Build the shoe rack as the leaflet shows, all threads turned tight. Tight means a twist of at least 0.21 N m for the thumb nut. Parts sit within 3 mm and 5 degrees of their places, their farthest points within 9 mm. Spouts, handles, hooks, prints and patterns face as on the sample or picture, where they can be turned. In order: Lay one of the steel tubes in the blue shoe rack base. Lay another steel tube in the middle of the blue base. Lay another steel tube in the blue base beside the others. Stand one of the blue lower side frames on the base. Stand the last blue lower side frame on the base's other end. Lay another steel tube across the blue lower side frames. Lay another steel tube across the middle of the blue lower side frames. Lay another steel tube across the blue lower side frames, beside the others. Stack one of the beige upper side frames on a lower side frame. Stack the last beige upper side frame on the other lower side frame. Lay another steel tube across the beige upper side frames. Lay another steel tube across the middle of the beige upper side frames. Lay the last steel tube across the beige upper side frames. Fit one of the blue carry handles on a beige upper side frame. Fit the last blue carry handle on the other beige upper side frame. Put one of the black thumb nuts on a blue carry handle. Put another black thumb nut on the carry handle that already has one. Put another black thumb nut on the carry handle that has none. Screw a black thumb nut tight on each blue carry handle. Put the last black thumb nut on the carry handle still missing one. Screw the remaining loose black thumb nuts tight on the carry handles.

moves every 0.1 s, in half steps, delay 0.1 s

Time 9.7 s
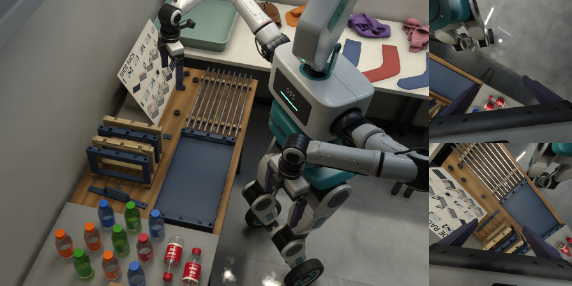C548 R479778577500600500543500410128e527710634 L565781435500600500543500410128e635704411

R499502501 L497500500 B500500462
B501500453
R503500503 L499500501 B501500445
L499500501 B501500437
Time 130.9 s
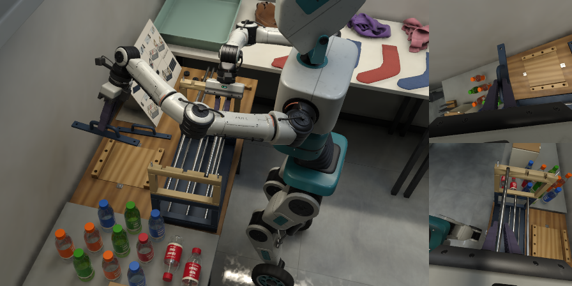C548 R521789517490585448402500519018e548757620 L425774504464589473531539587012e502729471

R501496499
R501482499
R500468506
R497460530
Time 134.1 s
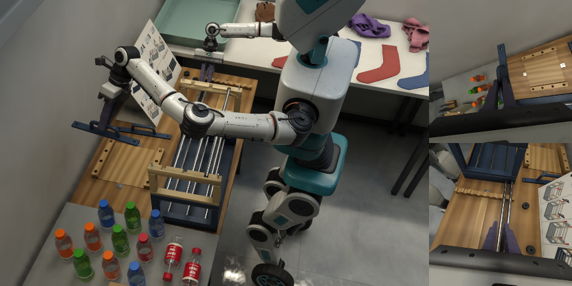C548 R509848636489585449402500522018e590780658 L425774504464589473531539587012e502729471

R500528503
R500516500
R500506500500502500500
hold
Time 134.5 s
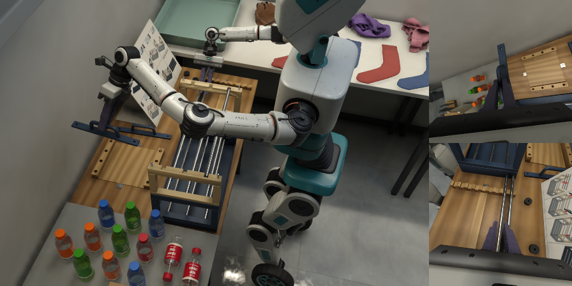C548 R509852636489585449403500522018e590782657 L425774504464589473531539587012e502729471

hold
R497508497
R497518497
R499524496
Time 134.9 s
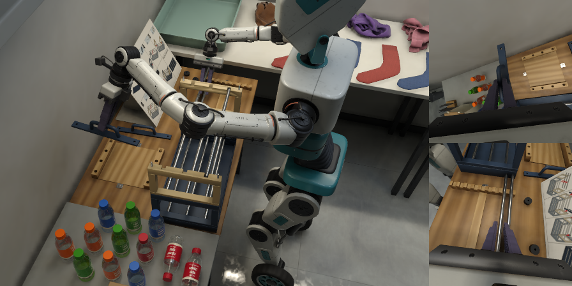C548 R509854635488585449403500523018e589782657 L425774504464589473531539587012e502729472

R500526500
R500524500
R500522500
hold
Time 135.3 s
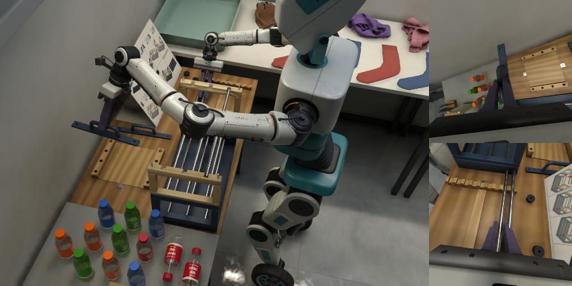C548 R509859635488585449403500523018e588784655 L425774504464589473531539587012e502729472

R500504500
hold
R500500500499500501482
hold
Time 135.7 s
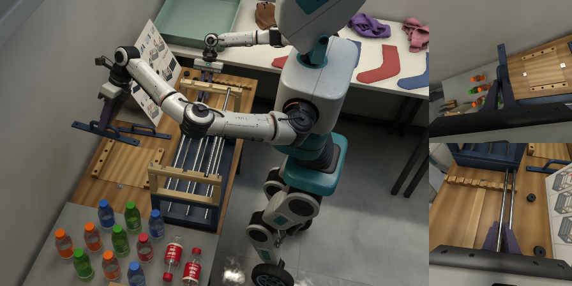C548 R508860635488585449403500523018e588784655 L425774504464589473531539587012e502729471

R501500501500500500500
hold
R500500500
hold
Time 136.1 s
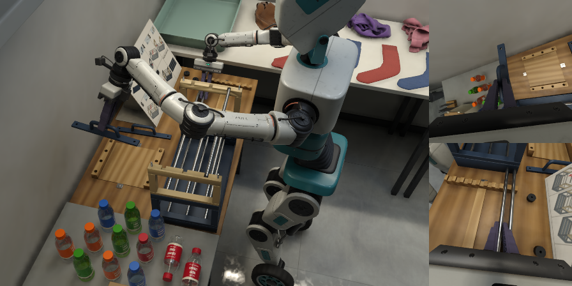C548 R509860635488585449403500523012e588784655 L425774504464589473531539587012e502729471

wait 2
R500484500
R500464500
R500446500
R500432500
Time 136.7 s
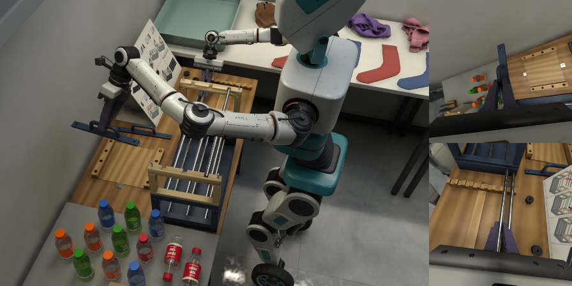C548 R509853635488585449403500523012e590782657 L425774504464589473531539587012e502729471

R501412501
R504398504
R512392511
R519392515500498500500
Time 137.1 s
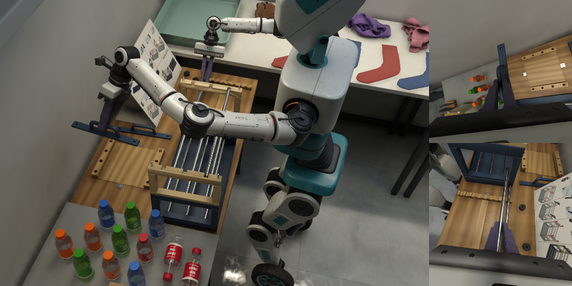C548 R510829637488585450403499523012e593774663 L425774504464589473531539587012e502729472

R520394517
R520394520
R522394518
R520394517
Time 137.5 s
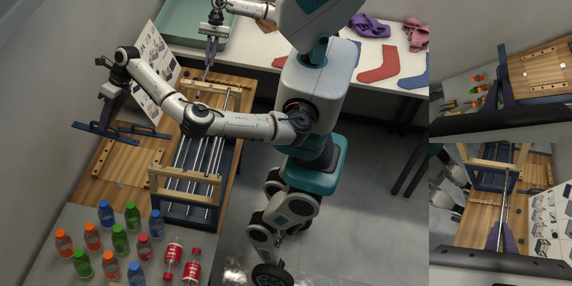C548 R514809641488585450402499522012e596765667 L425774504464589473531539587012e502729472

R518394508
R514396495500498497500
R507404469501498499500
R501418441
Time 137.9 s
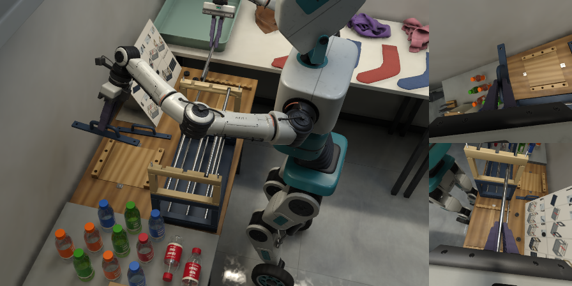C548 R517784637489586450402500521012e594757668 L425774504464589472530539587012e502729472

R496448415
R490476399
R486492392
R486496392
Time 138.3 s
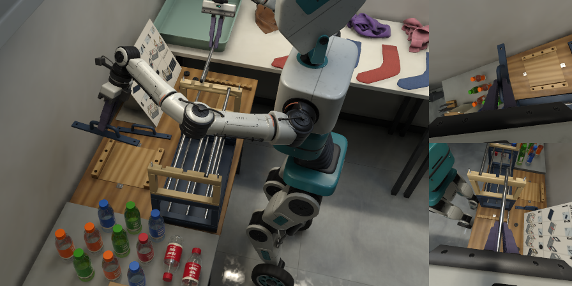C548 R516779618489586451402500521012e588756665 L425774504464589472530539587012e502729472

R488498390500498500500
R488498390
R486498392
R486496392
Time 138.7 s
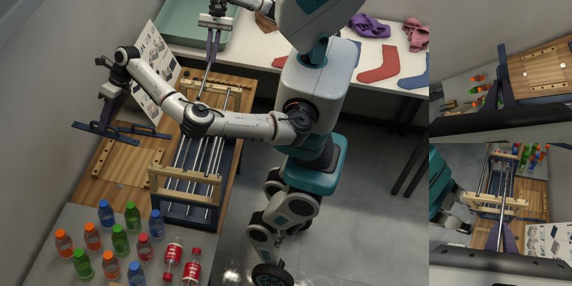C548 R513779594490586451402500521012e578756659 L425774504464589472530539587012e502729472

R489496392
R488498393
R486498392500498500500
R486496392
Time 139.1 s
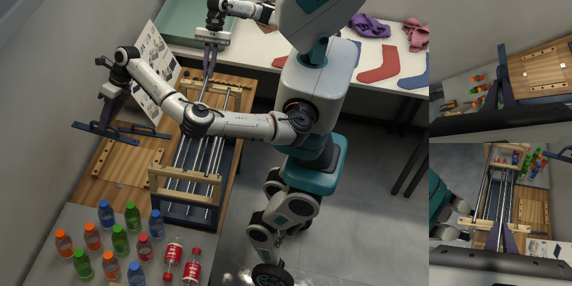C548 R510778570490587451402500520012e565755649 L425774504464589472530539587012e502729472

R486496392
R488496393
R488496390
R486498392
